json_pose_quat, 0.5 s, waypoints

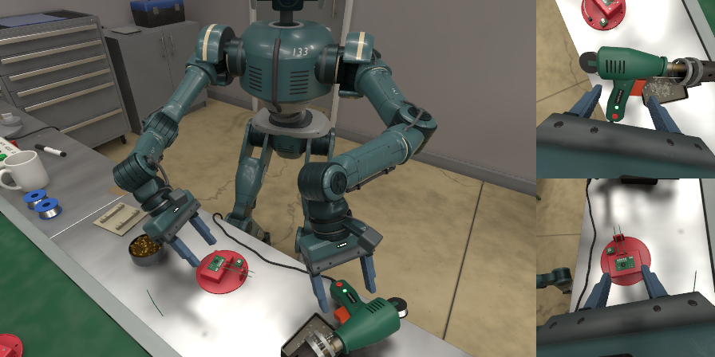R 605 -41 801, 8 60 -80, 99 -13 0, 53. L 651 257 830, 28 33 -90, 56 -82 -13, 80. Base. Camera 989 207 1310, -78 -21 -59, -26 97 0
{"right": {"position": [0.605, -0.041, 0.801], "rotation": [0.210, -0.712, -0.627, -0.238], "gripper": 0.053}, "left": {"position": [0.651, 0.257, 0.830], "rotation": [0.122, -0.935, -0.275, -0.188], "gripper": 0.080}, "base": [0.000, 0.000, 0.000]}

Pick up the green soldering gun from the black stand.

{"right": {"position": [0.606, -0.032, 0.786], "rotation": [0.209, -0.712, -0.626, -0.238], "gripper": 0.084}, "left": {"position": [0.659, 0.264, 0.812], "rotation": [0.122, -0.936, -0.272, -0.189]}}
